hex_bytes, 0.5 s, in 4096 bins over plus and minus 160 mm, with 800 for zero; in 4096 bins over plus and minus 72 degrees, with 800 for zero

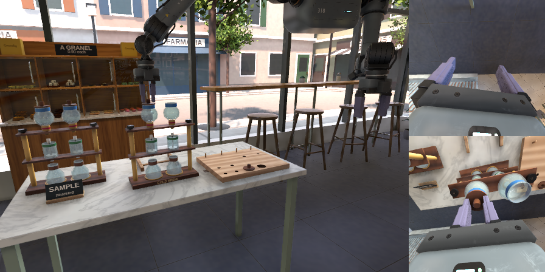R -233 95 994, 0 100 0, 90 0 43, 30. L 602 148 865, 0 100 0, 98 0 21, 94. Base. Camera 1181, 0 25 97, 100 2 0

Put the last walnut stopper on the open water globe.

77B8CD594800800800A89800800800800800800000800800800
